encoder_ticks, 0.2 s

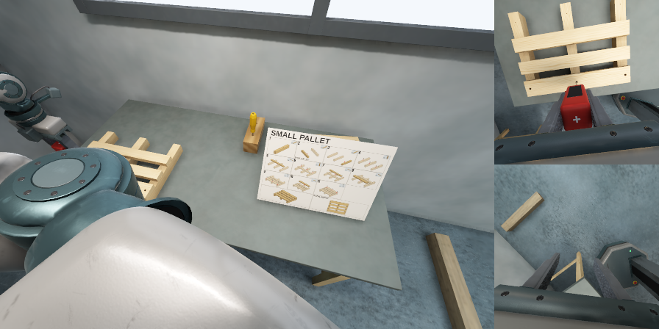R joints 109 89 -108 117 -89 91 -39, 423 -544 277, 0 0 -100, -91 40 0, 76. L joints 78 133 -97 108 93 -72 -2, 82 745 222, 0 1 -100, 40 -92 -1, 42. Torso joints 773. Base. Head 37 54. Camera 109 41 729, 47 36 -81, 61 -80 0
3293,3065,818,3375,1031,3081,1606,76,2930,3558,942,3275,3105,1230,2023,42,773,0,0,2048,2472,2660

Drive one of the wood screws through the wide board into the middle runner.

3294,3064,819,3377,1032,3084,1609,76,2937,3555,926,3269,3104,1239,2013,32,772,0,0,2048,2472,2660
